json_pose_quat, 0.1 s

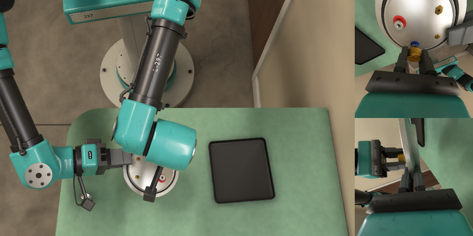R 730 -80 971, 3 96 -29, -2 -29 -96, 8. L 735 8 986, -22 -11 -97, -62 -76 23, 29. Camera 944 11 1769, -34 6 -94, 18 98 -1
{"right": {"position": [0.730, -0.080, 0.971], "rotation": [0.596, -0.803, 0.018, -0.008], "gripper": 0.008}, "left": {"position": [0.735, 0.008, 0.986], "rotation": [0.091, 0.933, -0.338, -0.085], "gripper": 0.029}}

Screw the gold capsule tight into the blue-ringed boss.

{"right": {"position": [0.730, -0.080, 0.972], "rotation": [0.599, -0.801, 0.017, -0.008], "gripper": 0.000}, "left": {"position": [0.735, 0.006, 0.981], "rotation": [0.091, 0.931, -0.342, -0.089], "gripper": 0.000}}
